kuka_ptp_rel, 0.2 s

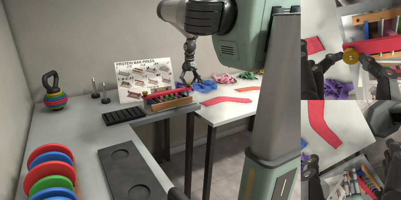R joints 124 54 -125 129 -73 10 10, 420 -272 261, 1 0 -100, -87 49 0, 126, tips 0 -76 145, 23 74 147, 0 74 147, -23 74 147. L joints 98 -6 -123 74 -59 16 68, 541 -54 129, 0 0 -100, 25 97 0, 25, tips 0 22 144, 23 -88 141, 0 -20 146, -23 -83 143. Torso joints 902. Base. Camera -487 682 548, 84 -37 -39, -42 -91 -4

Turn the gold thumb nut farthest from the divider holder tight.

R: GRIP(126.0)
L: PTP_REL {A1 2.06, A2 -1.24, A3 -3.51, A4 0.85, A5 3.69, A6 2.42, A7 -20.31}
L: GRIP(9.9)
L: SET_ring({ring_x 0.0, ring_y 1.3, ring_z 0.7})
